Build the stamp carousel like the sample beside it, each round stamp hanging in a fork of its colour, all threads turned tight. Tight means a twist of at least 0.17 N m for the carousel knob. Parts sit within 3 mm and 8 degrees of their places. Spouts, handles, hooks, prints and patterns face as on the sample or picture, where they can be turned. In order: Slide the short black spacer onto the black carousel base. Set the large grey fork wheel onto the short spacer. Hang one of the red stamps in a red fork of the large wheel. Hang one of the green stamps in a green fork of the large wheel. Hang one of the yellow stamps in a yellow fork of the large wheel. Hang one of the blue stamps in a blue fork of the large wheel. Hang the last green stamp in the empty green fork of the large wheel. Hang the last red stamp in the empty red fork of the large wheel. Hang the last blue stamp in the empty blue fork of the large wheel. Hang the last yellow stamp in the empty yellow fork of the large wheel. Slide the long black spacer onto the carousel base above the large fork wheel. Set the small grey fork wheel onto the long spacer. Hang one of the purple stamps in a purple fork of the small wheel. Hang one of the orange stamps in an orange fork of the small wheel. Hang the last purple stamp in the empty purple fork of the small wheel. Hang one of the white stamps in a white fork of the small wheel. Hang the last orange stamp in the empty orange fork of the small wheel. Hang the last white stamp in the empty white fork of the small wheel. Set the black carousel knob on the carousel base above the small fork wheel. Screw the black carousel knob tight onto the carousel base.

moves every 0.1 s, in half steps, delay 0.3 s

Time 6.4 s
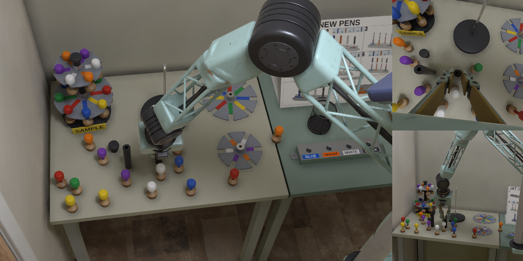C555 R487859477495594535599500516023e551679430

R500464500
R502438501
R502418504
R503402510
R502396517
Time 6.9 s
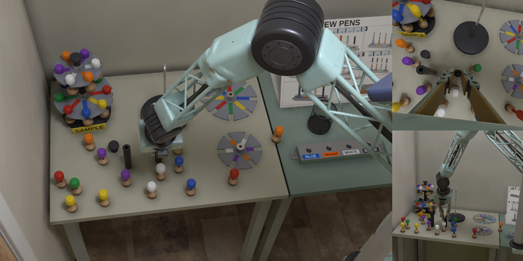C555 R487854477494594535599500516023e555675429

R502396527
R503396535
R502400545
R505404552
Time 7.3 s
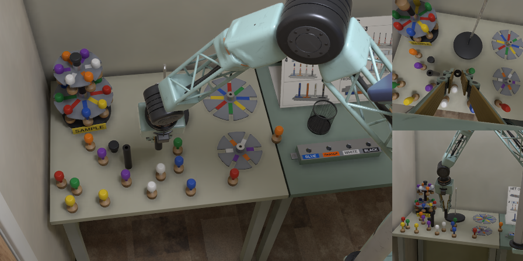C555 R488834480494594535599501516023e566663427

R504410562
R505414568
R507420575
R506426579
